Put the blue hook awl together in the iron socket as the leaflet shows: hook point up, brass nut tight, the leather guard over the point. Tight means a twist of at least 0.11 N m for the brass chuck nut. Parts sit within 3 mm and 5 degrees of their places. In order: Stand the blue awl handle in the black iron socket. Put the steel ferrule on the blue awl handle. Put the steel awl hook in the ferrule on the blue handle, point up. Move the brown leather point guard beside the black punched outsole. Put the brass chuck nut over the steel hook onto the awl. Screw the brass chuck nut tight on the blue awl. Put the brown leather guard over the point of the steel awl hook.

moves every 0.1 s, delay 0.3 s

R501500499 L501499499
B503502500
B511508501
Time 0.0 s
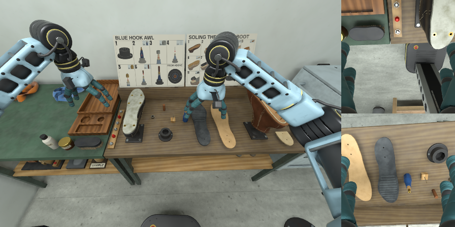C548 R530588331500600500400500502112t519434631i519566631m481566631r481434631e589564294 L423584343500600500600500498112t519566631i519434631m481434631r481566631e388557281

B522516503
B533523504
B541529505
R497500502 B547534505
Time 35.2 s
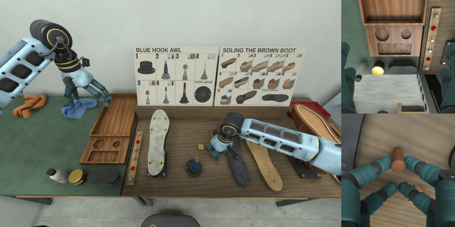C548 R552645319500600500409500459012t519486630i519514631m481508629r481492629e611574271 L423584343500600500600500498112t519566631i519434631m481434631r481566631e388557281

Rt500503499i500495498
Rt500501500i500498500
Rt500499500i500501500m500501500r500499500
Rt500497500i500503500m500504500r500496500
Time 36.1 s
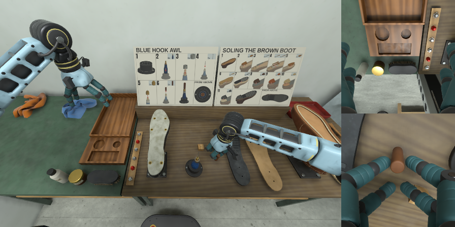C548 R552645319500600500409500459019t519482631i519518631m481511629r481488629e610575272 L423584343500600500600500498112t519566631i519434631m481434631r481566631e388557281

R501491499
R499482500r500498500
R494471504m500501500
R489465509498503501500
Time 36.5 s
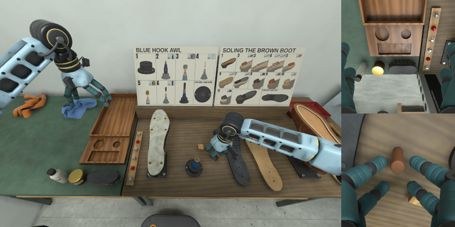C548 R552645319500600500409500459026t519479632i519521631m481520631r481481631e610575272 L423584343500600500600500498112t519566631i519434631m481434631r481566631e388557281

R486471512493512507500
R486484514486524513500
R485495516481532517500
R484499517479535519500
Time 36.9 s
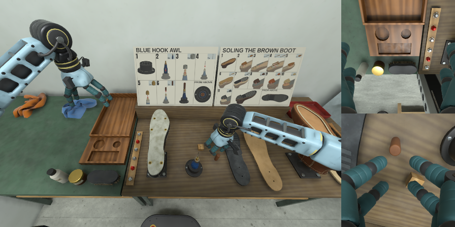C548 R549634322498600498407497462026t519479632i519521631m481521631r481479631e609572274 L423584343500600500600500498112t519566631i519434631m481434631r481566631e388557281

R481502519479536520500
R479503520480536520500
R478504521480536520500
R478505520480536519500
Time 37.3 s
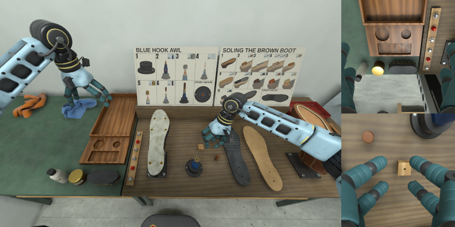C548 R543633327473594480404473504026t519479632i519521631m481521631r481479631e605575277 L423584343500600500600500498112t519566631i519434631m481434631r481566631e388557281

R478506520480536519500
R477506521480536519500
R477506520480536520500
R477506520480537520500
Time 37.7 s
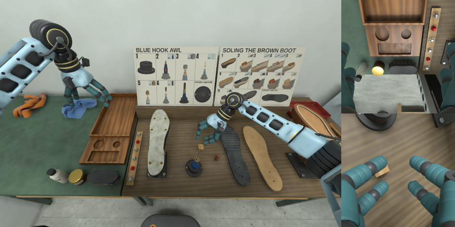C548 R535634334444579477423460550026t519479632i519521631m481521631r481479631e600581279 L423584343500600500600500498112t519566631i519434631m481434631r481566631e388557281

R477506520479537519500
R477506519479537519500
R477507517479537519500
R478507516480537519500
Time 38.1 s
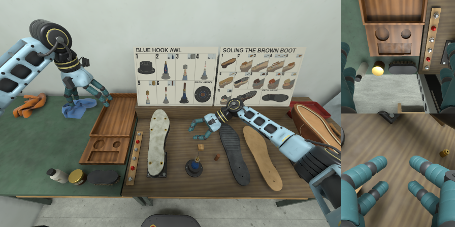C548 R526636342420559489462464585026t519479632i519521631m481521631r481479631e597587278 L423584343500600500600500498112t519566631i519434631m481434631r481566631e388557281

R479506513481536519500e501515484
R480505512482533518500e504505490
R480506511487525513500e499501499
R479508512491517508500e491502506
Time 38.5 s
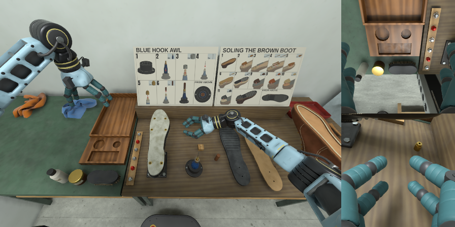C548 R519638348410542510502481598026t519479632i519521631m481521631r481479631e595592274 L423584343500600500600500498112t519566631i519434631m481434631r481566631e388557281

R475511512496508504500e482503513
R472512512e476502518
R470513511e472500520
R471511509
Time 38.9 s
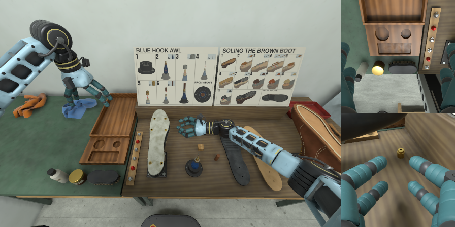C548 R512640353410531530531499595026t519479632i519521631m481521631r481479631e595594273 L423584343500600500600500498112t519566631i519434631m481434631r481566631e388557281

R473509508
R476507506
R484504504
R492501502
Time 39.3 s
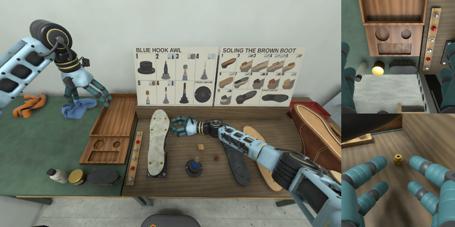C548 R502644357410530530532500595026t519479632i519521631m481521631r481479631e587595279 L423584343500600500600500498112t519566631i519434631m481434631r481566631e388557281

hold
hold
hold
R494501501500501500500
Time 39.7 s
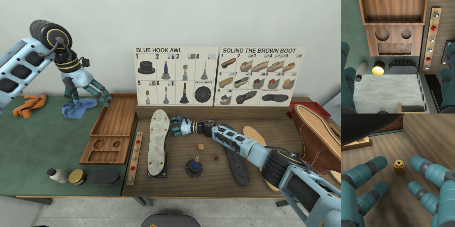C548 R497646359410531531532500595026t519479632i519521631m481521631r481479631e580596281 L423584343500600500600500498112t519566631i519434631m481434631r481566631e388557281

R488503504
R482504506
R482504506
R483503505
R485503504
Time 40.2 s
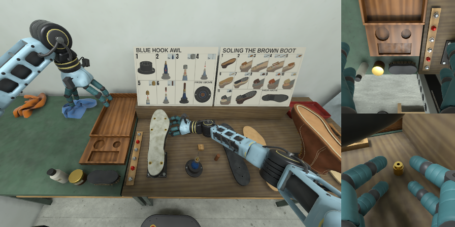C548 R494647360410531531533500594026t519479632i519521631m481521631r481479631e576596283 L423584343500600500600500498112t519566631i519434631m481434631r481566631e388557281

R486502504
R488502504
R492501502
hold
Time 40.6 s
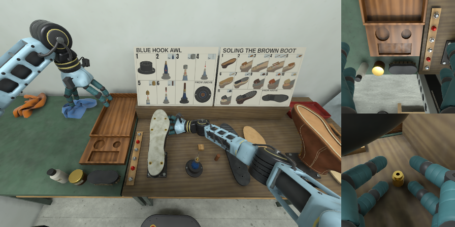C548 R489648362410531531533500594026t519479632i519521631m481521631r481479631e571596284 L423584343500600500600500498112t519566631i519434631m481434631r481566631e388557281

hold
hold
R501499499
hold
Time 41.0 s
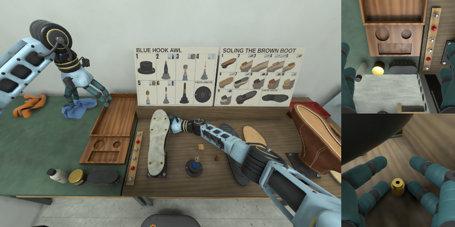C548 R485649363410531531533500594026t519479632i519521631m481521631r481479631e566596285 L423584343500600500600500498112t519566631i519434631m481434631r481566631e388557281

Rt500506499i500495500m500495500r500505500
hold
Rt500506500i500495500m500495500r500505500
Rt500505500i500495500m500495500r500505500
Rt500503500i500495500m500495500r500505500
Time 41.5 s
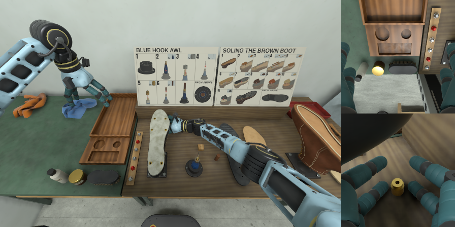C548 R485649364410531531533500594024t519480632i519521631m481520631r481479631e566596285 L423584343500600500600500498112t519566631i519434631m481434631r481566631e388557281

Rt500502498i500495498m500495498r500505498
Rt500504497i500491496m500490496r500510496
Rt500507496i500488494m500486493r500514493
R503498498i500489495m500485494r500515494
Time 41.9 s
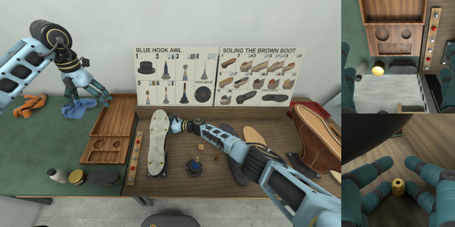C548 R485649364410531531533500594011t519487631i519515631m481516632r481484632e566596285 L423584343500600500600500498112t519566631i519434631m481434631r481566631e388557281

R508496496m500485494r500515494
R515494493t500500501i500499500m500490496r500511496
R522493491t500495502i500507503m500497499r500503499
R527492490t500496502
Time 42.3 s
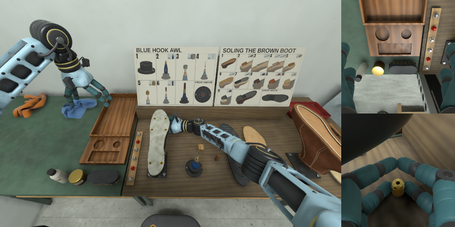C548 R485649363410531531533500594000t519492628i519505627m481514630r481485631e566596285 L423584343500600500600500498112t519566631i519434631m481434631r481566631e388557281

R530492489t500498501i500503501m500494498r500506498
R532491487t500504498i500494497m500488495r500513495
R534491487t500507497i500490495m500485493r500516493
R537486485m500485494e538486491
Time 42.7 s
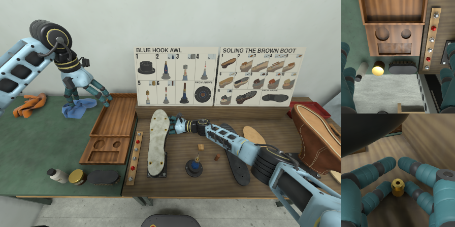C548 R492646361410531532534500594005t519489630i519510629m481515631r481484631e578596283 L423584343500600500600500498112t519566631i519434631m481434631r481566631e388557281

R539479482e543476492
R537468478500497500500t500497502i500504502m500495499r500506498e546465494
R530455475500493500500t500495502i500507503m500497499r500503499e543456496
R523445473500490501500m500497499e537449500
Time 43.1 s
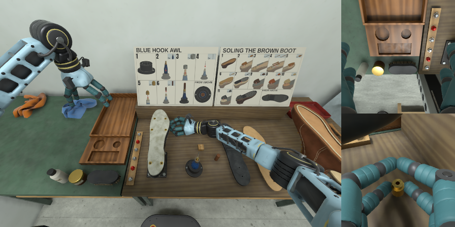C548 R504643357411531532534500594000t519493628i519505627m481514630r481485631e591591279 L423584343500600500600500498112t519566631i519434631m481434631r481566631e388557281

R517439471500489501500t500501500i500499500m500491497r500509497e533445498
R515440467500488501500t500507497i500490496m500485494r500515494e529446494
R514444461500487500500r500516494e526451488
R514452453500485500500e524462481
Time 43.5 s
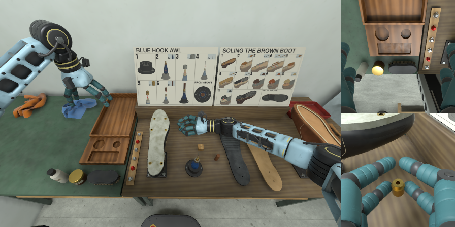C548 R513630349409531527529500596005t519489630i519510629m481515631r481484631e603580277 L423584343500600500600500498112t519566631i519434631m481434631r481566631e388557281

R513461445500483500500t500500499i500499499m500489496r500511496e521471478
R511470439500482501500t500495502i500506502m500497499r500503499
R510478437500481501500
R509485443499482501500t500498501i500503501m500494498r500506498
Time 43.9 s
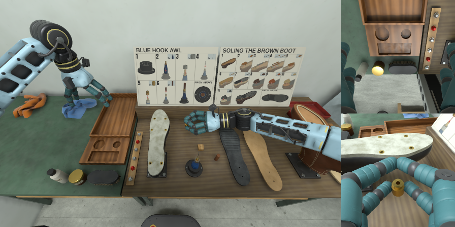C548 R518612337406531515516499599000t519493628i519505628m481514631r481485631e613563273 L423584343500600500600500498112t519566631i519434631m481434631r481566631e388557281

R507491453499486500500t500504498i500495497m500488495r500512495
R506496464500491500500t500507497i500490496m500485494r500516494
R505501472500495500500i500491496
R504503479i500495498r500515494
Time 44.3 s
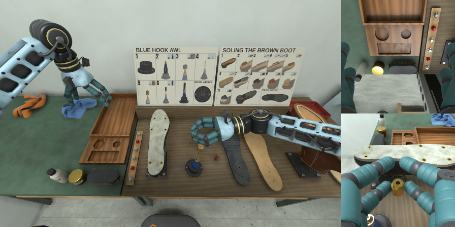C548 R522602314405531495494500600005t519489630i519510629m481515631r481484631e620557262 L423584343500600500600500498112t519566631i519434631m481434631r481566631e388557281

Rt500497502i500504502m500494498r500506498
Rt500495502i500507503m500497499r500503499
hold
Rt500501499i500499499m500491496r500509496
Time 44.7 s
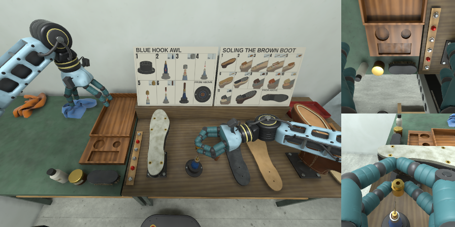C548 R524602306405531490489500599000t519492628i519505627m481514630r481485631e622556257 L423584343500600500600500498112t519566631i519434631m481434631r481566631e388557281

Rt500507497i500491496m500485494r500515494
Ri500490495r500516493
Ri500493497r500515494
R501503500t500500501i500499500m500490496r500511496
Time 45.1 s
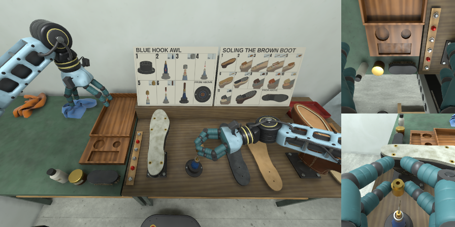C548 R524603304405531489488500599006t519488630i519510629m481515631r481485631e622557257 L423584343500600500600500498112t519566631i519434631m481434631r481566631e388557281

R503509501500500499500t500495502i500506503m500497499r500503499
R504515502
R503518501t500498500i500503501m500495498r500506498
R502518501t500504498i500495497m500488495r500512495
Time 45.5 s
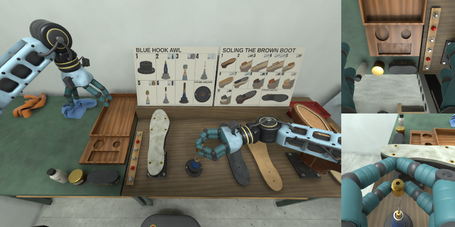C548 R524603304405531489488500599000t519492628i519506627m481514630r481485630e622557257 L423584343500600500600500498112t519566631i519434631m481434631r481566631e388557281

R501517500t500507497i500490495m500485494r500516494
R501516499
R501517498i500495498r500515494
R501517497t500497502i500504502m500495499r500506498
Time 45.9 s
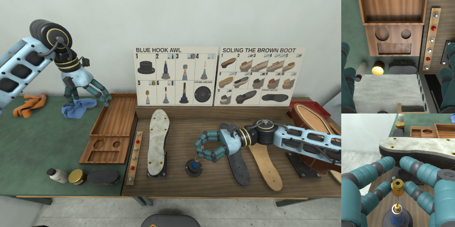C548 R525608305406531489488500599003t519490629i519509629m481514630r481485631e622558259 L423584343500600500600500498112t519566631i519434631m481434631r481566631e388557281

R502517497t500495502i500507503m500497499r500503499
R502515497m500497499
R501512498t500501500i500499500m500491497r500509497
R500508499t500507497i500490496m500485494r500515494
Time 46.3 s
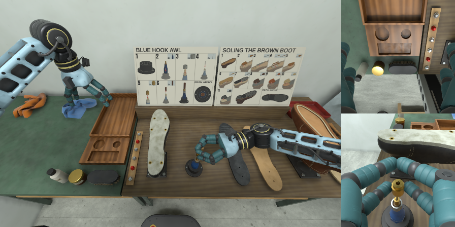C548 R525614305406531489488500599000t519492628i519506627m481514630r481485630e621560260 L423584343500600500600500498112t519566631i519434631m481434631r481566631e388557281

R500504499i500490495
Rm500485494
Rt500501500i500499499m500489496r500511496
Rt500495502i500507502m500497499r500503499
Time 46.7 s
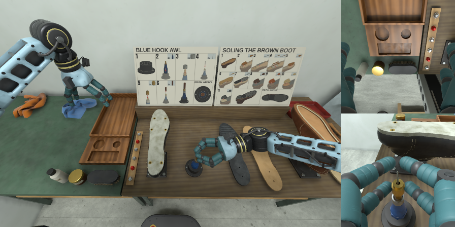C548 R526619305406531489488500599001t519491629i519508629m481515631r481485631e620562261 L423584343500600500600500498112t519566631i519434631m481434631r481566631e388557281

hold
Ri500505502
Rt500502499i500496499m500490496r500510496
R500500499t500507497i500489496m500485494r500516494
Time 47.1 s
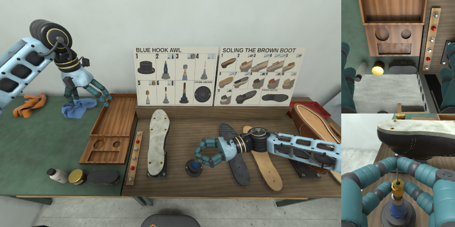C548 R526619305406531489488500599000t519492629i519507628m481515631r481485631e620562261 L423584343500600500600500498112t519566631i519434631m481434631r481566631e388557281

R500501499
R500503499i500493497m500485494r500515494
R500504499t500501500i500499500m500489496r500511496
Rt500496502i500507502m500497499r500503499
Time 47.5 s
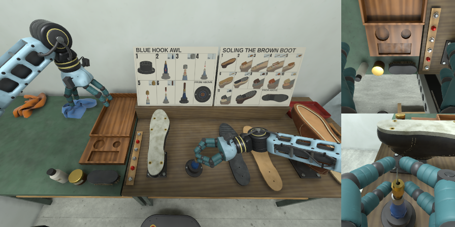C548 R526619305406531489488500599000t519491629i519507628m481514630r481485630e620562261 L423584343500600500600500498112t519566631i519434631m481434631r481566631e388557281

hold
hold
Rt500502499i500497499m500491497r500509497
Rt500506497i500490496m500485494r500515494
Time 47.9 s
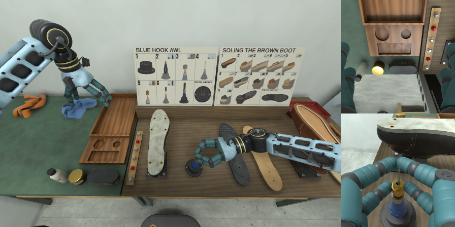C548 R526621305406531489488500599000t519492629i519506628m481515631r481485631e620562262 L423584343500600500600500498112t519566631i519434631m481434631r481566631e388557281

Rt500507497
Rt500504498m500485494
R499501499500500499500t500501500i500499500m500489496r500511496
R499503498t500495502i500506503m500497499r500503499
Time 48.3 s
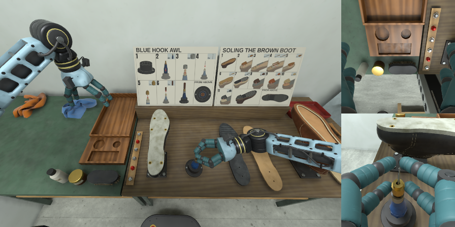C548 R526621305406531489488500599000t519492628i519506627m481514631r481485631e620562262 L423584343500600500600500498112t519566631i519434631m481434631r481566631e388557281

R499504498501500499500
R500505498501500499500i500505502
R500503499t500502499i500497498m500491496r500509496
Rt500507497i500490495m500485494r500515494
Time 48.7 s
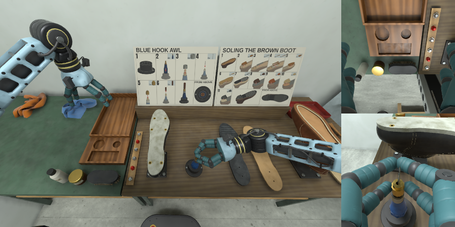C548 R525621305406532489488500599001t519491629i519507628m481515631r481485631e620563262 L423584343500600500600500498112t519566631i519434631m481434631r481566631e388557281

Rr500515494
Rm500485494
Rt500501500i500499500m500489496r500511496
Rt500495502i500507503m500497499r500503499
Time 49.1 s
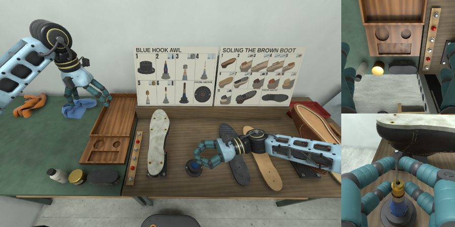C548 R525622305406533489488500599000t519492628i519506627m481514630r481485630e620563262 L423584343500600500600500498112t519566631i519434631m481434631r481566631e388557281

hold
Rm500497499r500503499
Rt500491503i500510504m500504502r500496502
Rt500476506i500526506m500520505r500480505
Rt500462504i500538504m500540503r500460503
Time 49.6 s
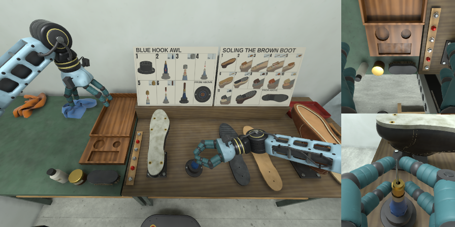C548 R525622305406533489488500599007t519488630i519511630m481515631r481485631e620563262 L423584343500600500600500498112t519566631i519434631m481434631r481566631e388557281

Rt500461501i500547499m500544500r500456500
Rt500469496i500536496m500532497r500468497
Rt500481496m500520496r500480496
Rt500490497m500510497r500490497
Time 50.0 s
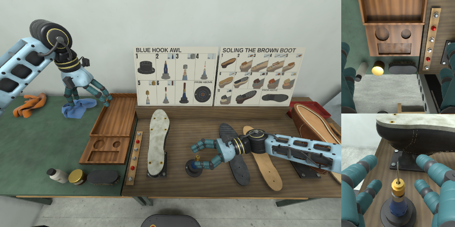C548 R525623305406533489488500599061t519460636i519537635m481539636r481461636e620563262 L423584343500600500600500498112t519566631i519434631m481434631r481566631e388557281

hold
R500500499500497499500t500504499i500495499m500496499r500504499
R500501500501485495500t500511500i500489500m500489500r500511500
R499502501502470491500t500511500i500488500
